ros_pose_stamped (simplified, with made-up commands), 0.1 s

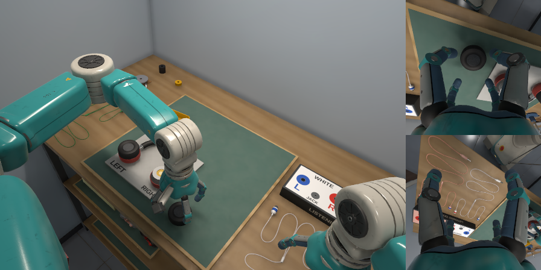R 457 -155 977, 0 0 -100, 0 100 0, 126, tips 0 -73 123, 72 0 123, 0 72 123, -72 0 123. L 383 149 866, 0 0 -100, -97 24 0, 76, tips 0 45 123, 45 0 123, 0 -44 123, -44 0 123. Base. Camera 196 -171 1458, 43 57 -70, 82 -57 5
right_pose: {position: {x: 0.4571, y: -0.1554, z: 0.9770}, orientation: {x: 0.001, y: -1.000, z: 0.000, w: 0.001}}
right_gripper: {position: 0.1261}
right_thumb: {thumb_x: 0.0000, thumb_y: -0.0726, thumb_z: 0.1232}
right_index: {index_x: 0.0724, index_y: 0.0000, index_z: 0.1233}
right_middle: {middle_x: 0.0000, middle_y: 0.0724, middle_z: 0.1233}
right_ring: {ring_x: -0.0724, ring_y: 0.0000, ring_z: 0.1233}
left_pose: {position: {x: 0.3830, y: 0.1487, z: 0.8664}, orientation: {x: 0.618, y: -0.786, z: 0.000, w: 0.001}}
left_gripper: {position: 0.0758}
left_thumb: {thumb_x: 0.0000, thumb_y: 0.0448, thumb_z: 0.1231}
left_index: {index_x: 0.0445, index_y: 0.0000, index_z: 0.1230}
left_middle: {middle_x: 0.0000, middle_y: -0.0445, middle_z: 0.1234}
left_ring: {ring_x: -0.0444, ring_y: 0.0000, ring_z: 0.1231}
base: {forward: 0.0000, left: 0.0000, turn_left: 0.000}

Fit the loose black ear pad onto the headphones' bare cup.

right_pose: {position: {x: 0.4570, y: -0.1554, z: 0.9770}, orientation: {x: 0.001, y: -1.000, z: 0.000, w: 0.000}}
left_pose: {position: {x: 0.3829, y: 0.1488, z: 0.8626}, orientation: {x: 0.618, y: -0.786, z: 0.000, w: 0.002}}
left_gripper: {position: 0.0629}
left_thumb: {thumb_x: 0.0000, thumb_y: 0.0358, thumb_z: 0.1221}
left_index: {index_x: 0.0325, index_y: 0.0000, index_z: 0.1215}
left_middle: {middle_x: 0.0000, middle_y: -0.0325, middle_z: 0.1218}
left_ring: {ring_x: -0.0324, ring_y: 0.0000, ring_z: 0.1216}
